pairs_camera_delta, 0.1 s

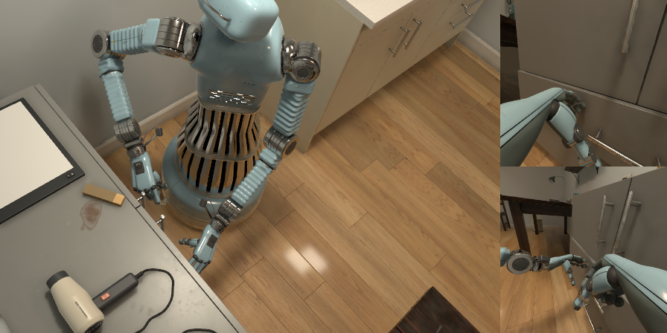R -290 90 1634, 38 37 85, 12 89 -44, 10, tips 17 65 127, 16 114 127, 7 70 81, -9 63 72, -21 61 62. L -242 316 1646, -81 27 51, 10 -81 58, 108, tips 16 -23 126, 25 -156 127, 7 -155 127, -11 -156 122, -28 -156 103. Camera 1709, 16 -52 -84

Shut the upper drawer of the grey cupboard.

R: position x=+0 y=+0 z=+0 grip=-1 thumb thumb_x=-1 thumb_y=-1 thumb_z=-1 index index_x=+0 index_y=+0 index_z=+0 middle middle_x=+0 middle_y=-1 middle_z=+0 ring ring_x=+0 ring_y=+0 ring_z=+0 little little_x=+1 little_y=+0 little_z=+0 | L: position x=-7 y=+5 z=-6 rotation rx=-0.3 ry=+0.1 rz=+0.1 index index_x=+1 index_y=-3 index_z=-1
